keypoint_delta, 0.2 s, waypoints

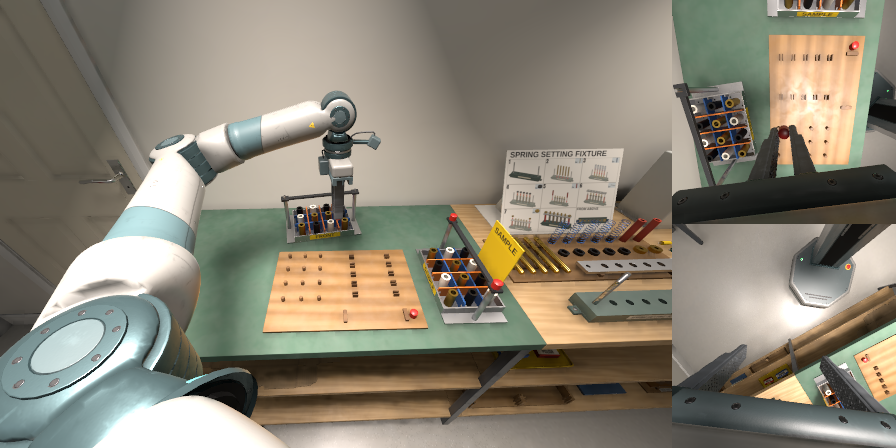R 454 274 60, 0 100 0, -80 0 60, 128. L 3 399 545, 0 100 -1, 18 -1 -98, 19. Base. Head 37 39. Camera 603, 0 63 78, 100 0 0

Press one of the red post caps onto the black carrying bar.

L519474561496501521502500484 B500500500
